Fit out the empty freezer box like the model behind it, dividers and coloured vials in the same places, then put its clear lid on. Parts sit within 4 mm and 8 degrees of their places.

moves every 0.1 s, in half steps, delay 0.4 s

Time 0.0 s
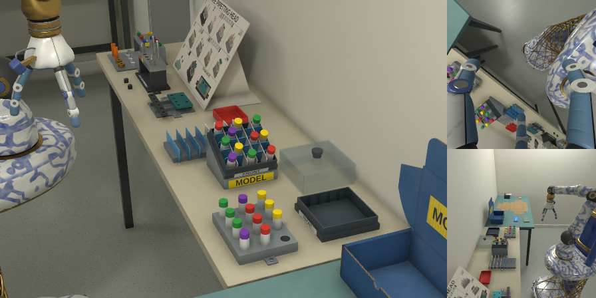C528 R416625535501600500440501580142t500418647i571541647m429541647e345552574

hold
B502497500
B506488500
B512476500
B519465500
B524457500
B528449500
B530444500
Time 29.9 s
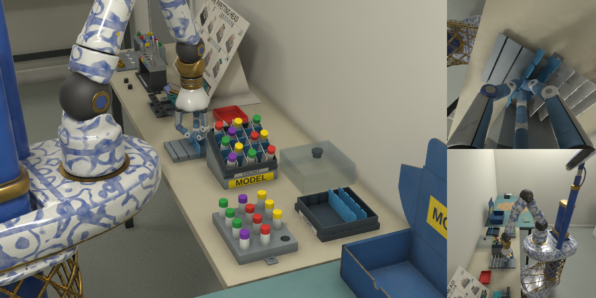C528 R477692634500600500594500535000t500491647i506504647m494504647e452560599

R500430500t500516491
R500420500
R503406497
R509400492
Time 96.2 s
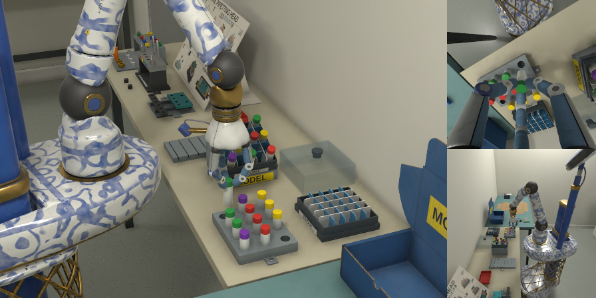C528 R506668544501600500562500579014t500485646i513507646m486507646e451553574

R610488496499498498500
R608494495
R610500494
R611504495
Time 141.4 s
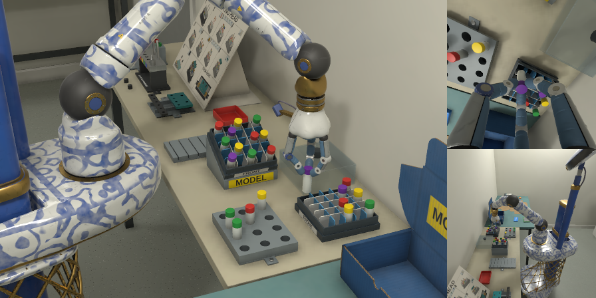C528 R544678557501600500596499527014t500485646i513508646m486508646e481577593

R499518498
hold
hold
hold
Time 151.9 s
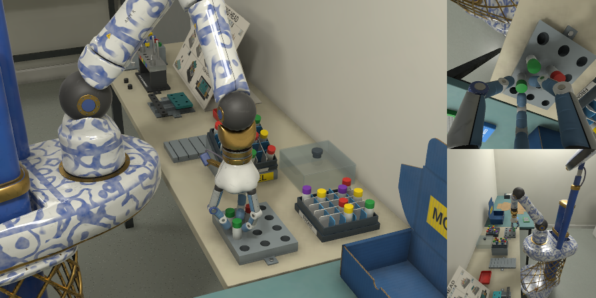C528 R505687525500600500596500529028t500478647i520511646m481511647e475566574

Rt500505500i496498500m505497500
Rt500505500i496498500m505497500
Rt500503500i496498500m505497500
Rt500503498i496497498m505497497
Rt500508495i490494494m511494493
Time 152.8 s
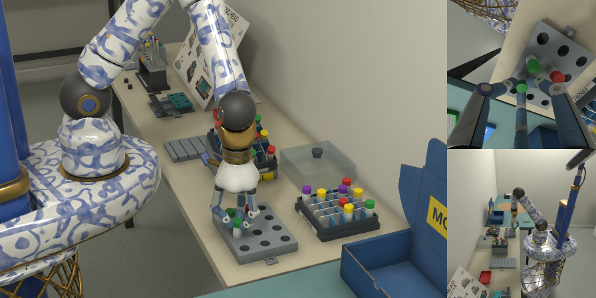C528 R505687525500600500596500529015t500484646i515508647m487507647e475566574

R503450503
R515432511500504500500
R532424523500510500500e467484533
R556432539500514500500
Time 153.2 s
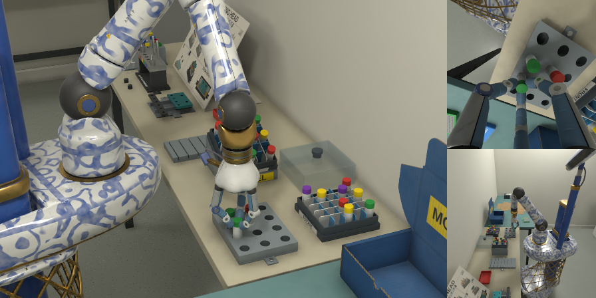C528 R505683525500600500596500529014t500485646i514508646m487507646e474565574

R575444552498518501500
R586460558498522501500
R590472563500522500500
R591486564502522499500e536538540
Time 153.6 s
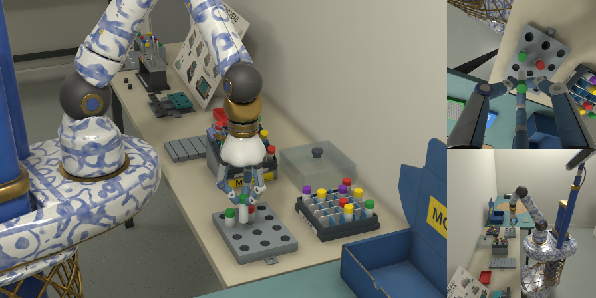C528 R513669531500600500598500522014t500485646i514508646m487507646e467561580

R594494565502524499500e542546538
R595500566502524499500e544550533
R594502565502522499500
R591504564500522497500
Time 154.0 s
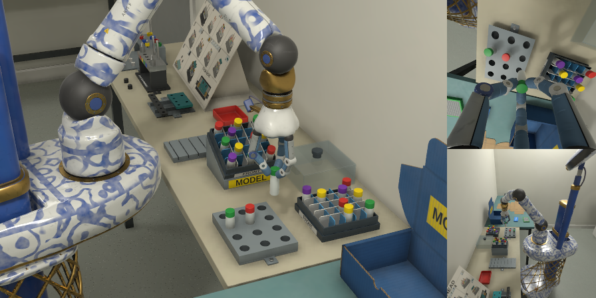C528 R529663542500600500600500508014t500485646i514508646m487507646e472567589

R584512560500522497500
R556528539500514497500
R526538515502506499500
R508526504
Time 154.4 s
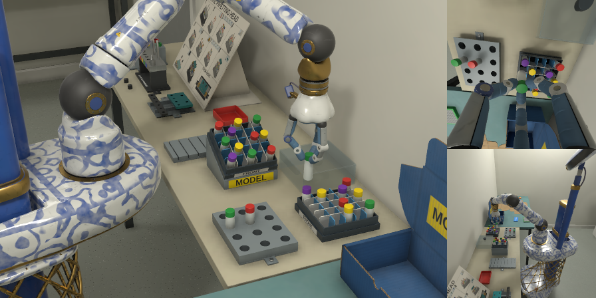C528 R549664556499600500600501491014t500485646i514508646m487507646e481578595

R500510500
hold
hold
R502518499502500499500
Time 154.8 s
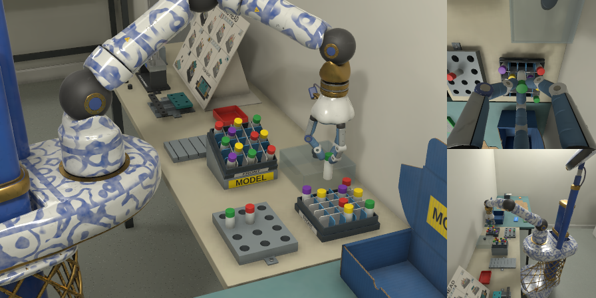C528 R557670561499600500599501484014t500485646i514508646m487507646e486584596

R500536497504500499500e512516498
R500542497e513518500
R499538498e511516501
R500542500e513518502
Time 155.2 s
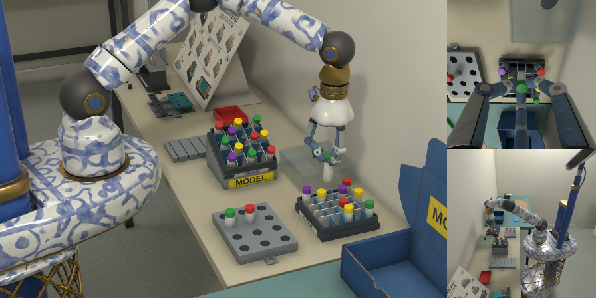C528 R557672561500600501599500484014t500485646i514508646m487507646e487585596

R498548501i485490491e513520502
R500544500e511520501
R499530498e508514501
R499516498
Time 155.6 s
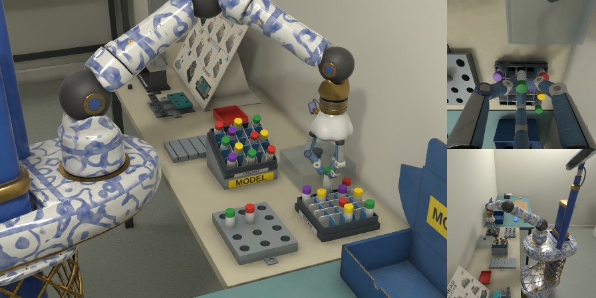C528 R557681561500600502599500484014t500485646i514508646m487507646e489588596

hold
R500500500
hold
Rt500510496i488493494m511494494
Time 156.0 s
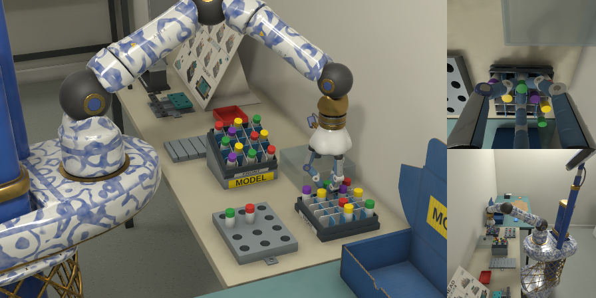C528 R557687561500600502599500484014t500485646i514508646m487507646e491592596

Rt500503499i496498498m504498498
Rt500499500i501500500m499500500
Rt500499500i501500500m499501500
Rt500498500i501501500m499501500
Rt500498500i502501500m498501500
Rt500496500i504502500m495503500
Rt500496500
Ri502501500
hold
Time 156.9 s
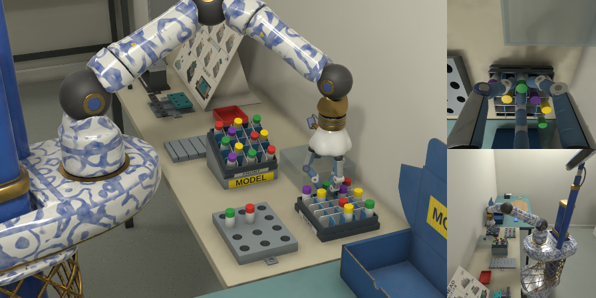C528 R557687561500600502599500484020t500482647i517509646m485508646e491592596

R500496500
R500474500
R493452498
R465448483
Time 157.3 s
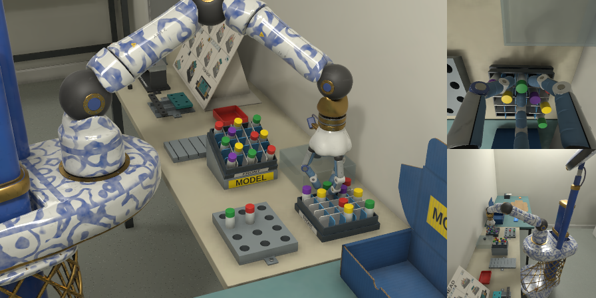C528 R557687561500600502599500484028t500478647i520511646m481511647e491592596

R432462466
R410478456e457446499
R402490452498500501500e459452498
R401498451e459456492
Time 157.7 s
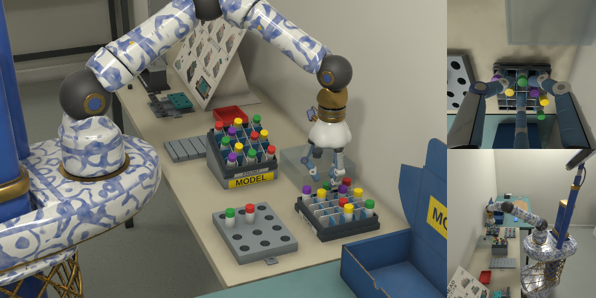C528 R554680560500600502599500484028t500478647i520511646m481511647e488586596

R399500449
R399500449497500503500
R402504452
R422524461
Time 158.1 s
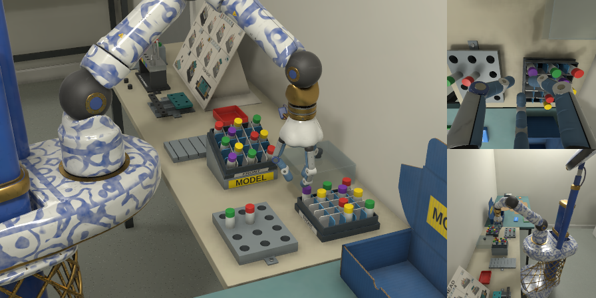C528 R534677550501600502599499484028t500478647i520511646m481511647e478575595

R450542474
R476548487e525516495
R490540495
R499524498
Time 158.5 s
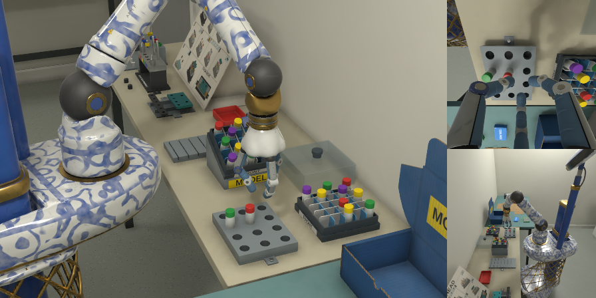C528 R515679540501600501599499484028t500478647i520511646m481511647e472567589

hold
hold
hold
hold
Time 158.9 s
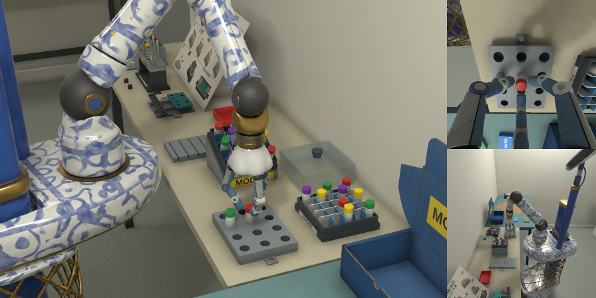C528 R512687539500600500599500484028t500478647i520511646m481511647e476570588

R502502499t500503500i498499500m503499500
Rt500505500i496498500m504498500
Rt500505500i496498500m504498500
Rt500505500i496498500m504498500
Rt500505500i496498500m504498500
Rt500501500i499500500m504498500
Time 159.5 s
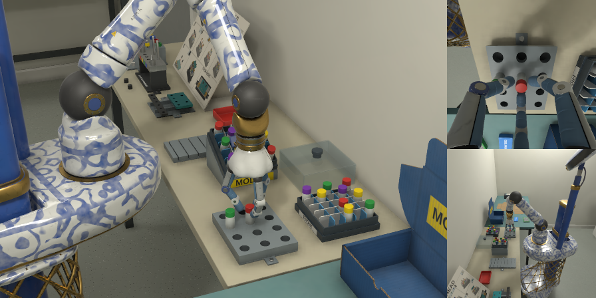C528 R512687538500600500599500484026t500479647i519510646m482510647e477570588

Rt500502499i498499499m502499499
Rt500507497i492495496m507496496
Rt500512494i486492492m512493492
Rt500510495i487492493m511493494
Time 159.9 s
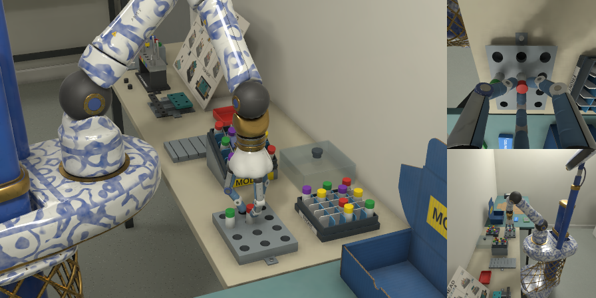C528 R512687538500600500599500484017t500484647i515509647m486508647e476570588

hold
R499496498i488493494
R499478498
R502456499
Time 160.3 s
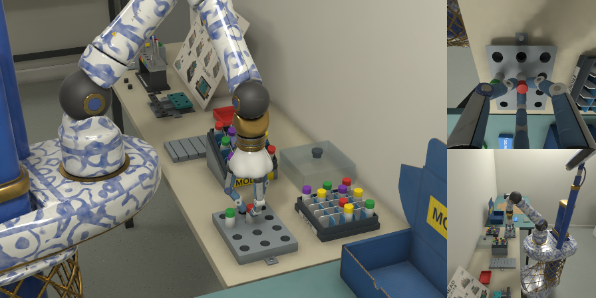C528 R512687538500600500599500484015t500486646i515509646m487508646e477570588

R510438499
R521426498i488492493m512494493
R545426494t500511495i486491492m513493493
R566436491t500512494i485490491m515492492e515512506
